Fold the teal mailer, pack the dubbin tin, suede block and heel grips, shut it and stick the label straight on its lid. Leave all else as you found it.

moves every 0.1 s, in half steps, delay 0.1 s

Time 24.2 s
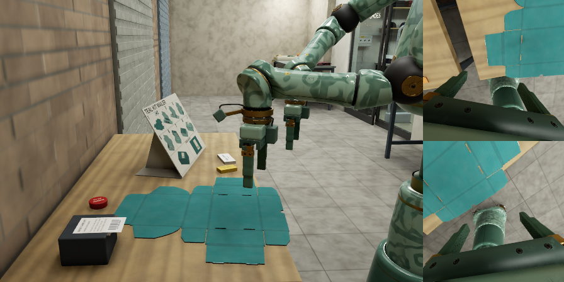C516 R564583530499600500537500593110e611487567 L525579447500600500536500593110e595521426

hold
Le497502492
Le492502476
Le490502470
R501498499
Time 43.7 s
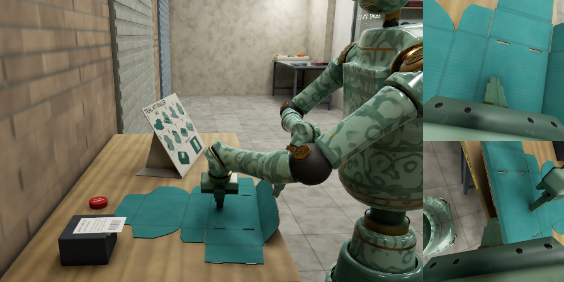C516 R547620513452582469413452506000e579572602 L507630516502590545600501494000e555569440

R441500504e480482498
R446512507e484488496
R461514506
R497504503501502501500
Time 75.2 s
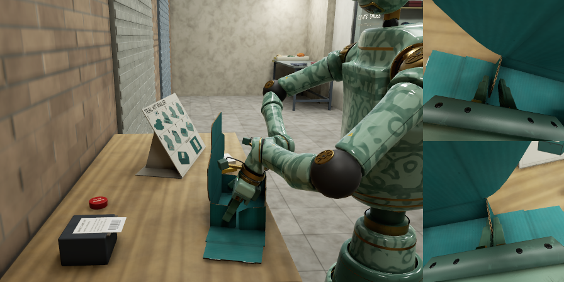C516 R515624541425566508512502599002e562552600 L510623483455589505512500599022e559564413

L506448500497498497500
L506422491500498497500
L505422472504500496500
L502442449510502493500
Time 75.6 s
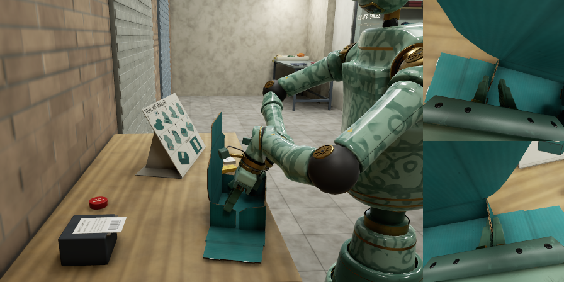C516 R516624542425566508512502599002e562552600 L511614482456590504511501599022e557560411

L500476425521504487500
L500506411529506481490
L498520407532506481500
L498526407532506481495
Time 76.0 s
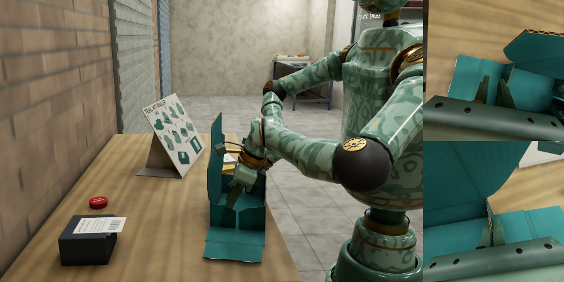C516 R516624542425566508512502599002e562552600 L511607467465592518514486598012e566553394

L500530408532506481500
L498530410532506481495
L497530408532504481500
L497524422528504485500
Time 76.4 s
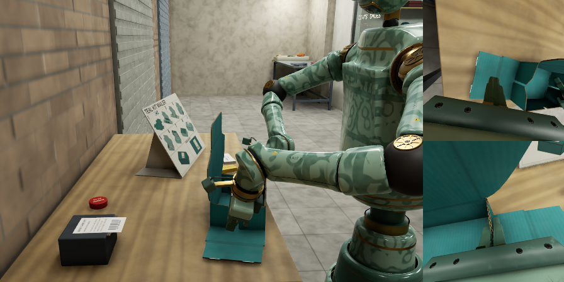C516 R516624542425566508512502599002e562552600 L511613447480589542514460591000e578548382

L499512460
hold
hold
hold
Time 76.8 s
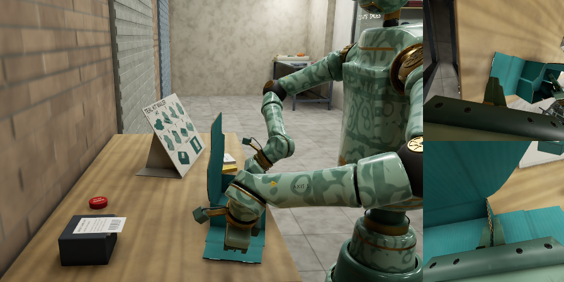C516 R516624542425566508512502599002e562552600 L510617436486584553513448585000e581549380

R501510504497502506500 L499516501504500499500
R500508506492502506500 L499532501510500498500
R500508506492500506500 L499536501513500498500
R500508506492500506500 L499534501513502498500
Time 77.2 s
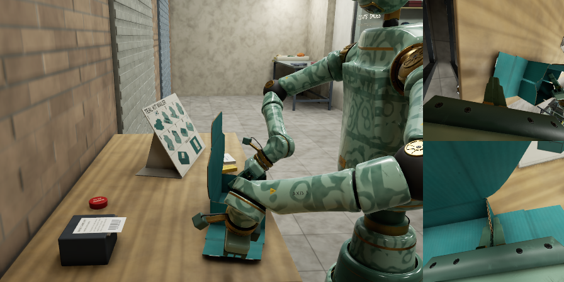C516 R516624542424565506512505599002e562552601 L510620436487582556512445583000e581551381

R500508506490502504500 L497528500508502500500
R500508506490502504500e516512512 L499524504504500499500
Re514514508 L499512521
L499504535
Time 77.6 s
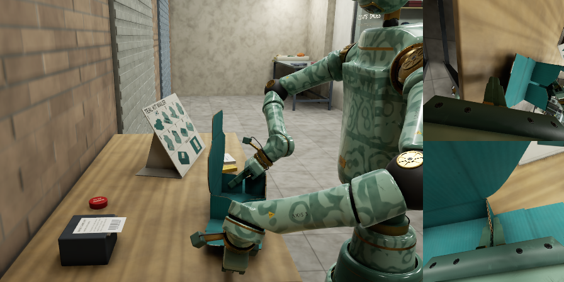C516 R516624542424565501512512598002e564552604 L510627437489578562512440579000e580556384

L499498541
R500508503501500504500 L498494537
R501508501506500503500 L499476530
R500508500511500503500e503520489 L502454524
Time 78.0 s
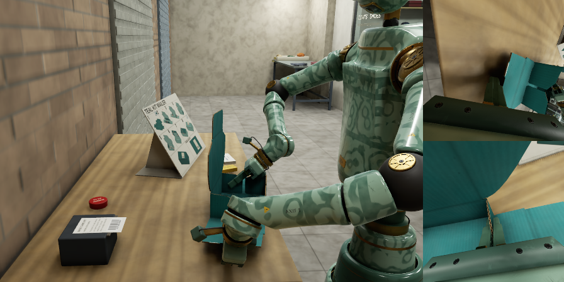C516 R516624542424565501512512598002e565553604 L510627445489578562512440579000e578557386

R500508497514500503500 L506438534503500500500
R500508497514500503500 L506430545
L507428556504500499500e487472493
L510430568506500500500
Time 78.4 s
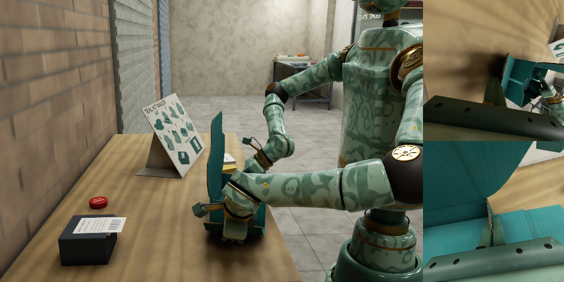C516 R516624542425566508513504599002e564555602 L511614452488578562512439578000e578552384

R500508500 L511442575
L511456578
L511468583
L511480583501500499535
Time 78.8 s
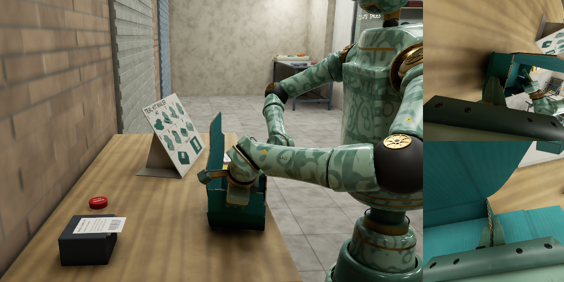C516 R516624542425566508513502599002e564555602 L513602467488576564512438577000e573549385

L510498565503498503500
L506514545502496507540
L506532528497494509529
L503546520495492511526
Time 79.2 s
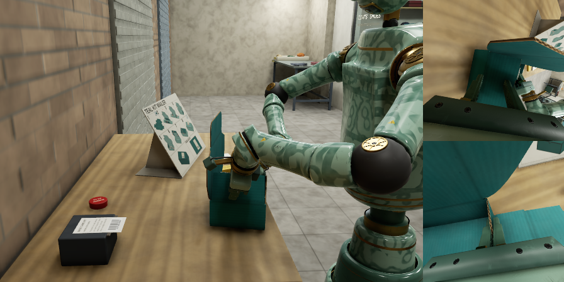C516 R516624542425566508512503599002e564555602 L515601481485576564512437577045e568552391

L503548517492492511500
L505544515488492513497
L504538513483494514500
L503536508478494515489
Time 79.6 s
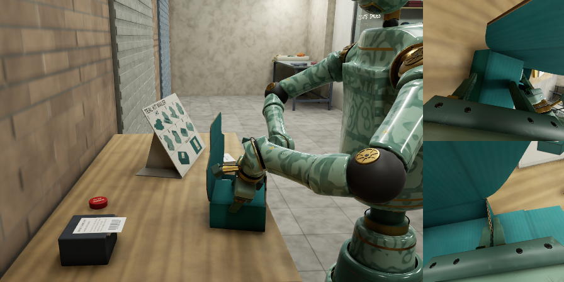C516 R516624542425566508512502599002e564555602 L516610486475577558512443581071e569558394

L503534503468494516500
L503532500461494518492
L500532494455496518500
L500534494455498515493
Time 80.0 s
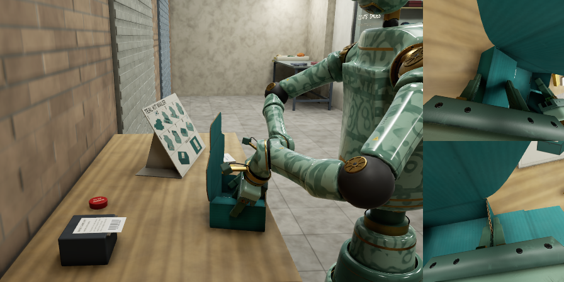C516 R516624542425566508512502599002e564555602 L516617486462584539514464592053e567563400

L499532496449500512500
L500532497446500509490
L497522489453500508500
L498518484466500503490
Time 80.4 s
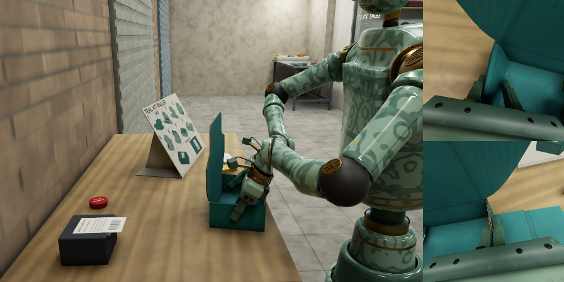C516 R516624542425566509513502599002e564555601 L516623485453588506515501599037e562568413

L498514484
R499508499500498506500 L500512486496500499490
L500512486503498497490e503492486
L500512486507498496490
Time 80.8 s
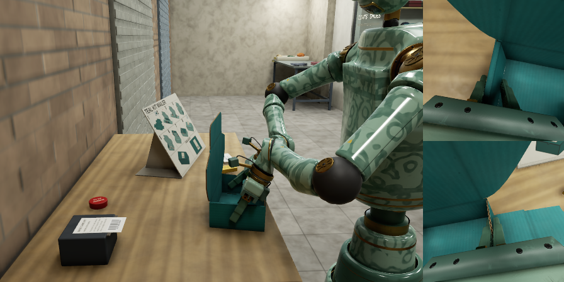C516 R516624542425566509513501599002e564555601 L515624484450587498516512598029e561569416

L500508489510498496490
L500504492510498496490
L500504492504498496490
L498504493
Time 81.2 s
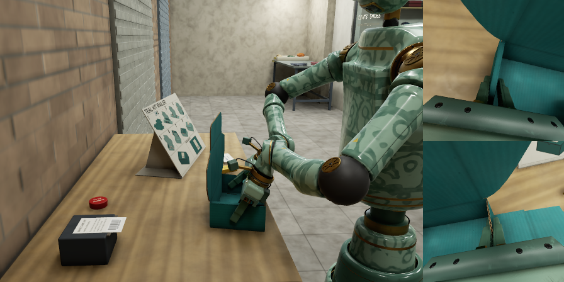C516 R516624542425566508512501599002e564555601 L515624483452588507516501599016e563567411

hold
hold
L498504493496500499495
hold
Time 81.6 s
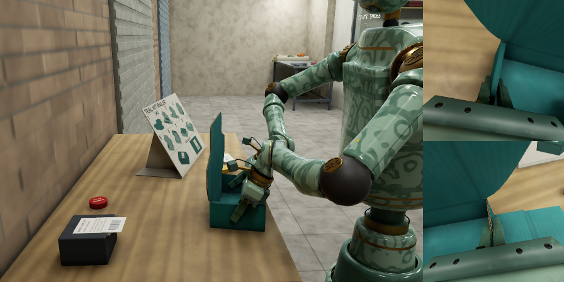C516 R516624542425566508512501599002e564555601 L515624483453588507515500599014e563567410

hold
hold
L499512496
L499526496
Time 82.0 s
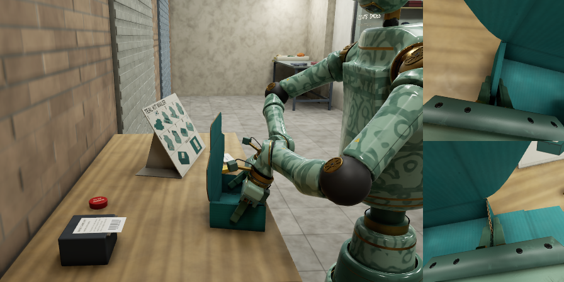C516 R516624542425566508512501599002e564555601 L515624483453588507516500599013e563567410

L500532494
hold
hold
L500514497
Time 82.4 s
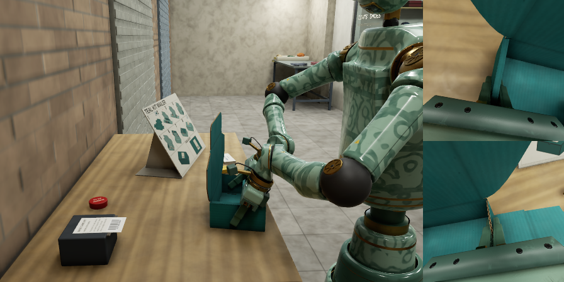C516 R516624542425566508512501599002e564555601 L515627482453588507516501599011e563568411

L500516497497498500497
L499518499
L499518499
L500522497
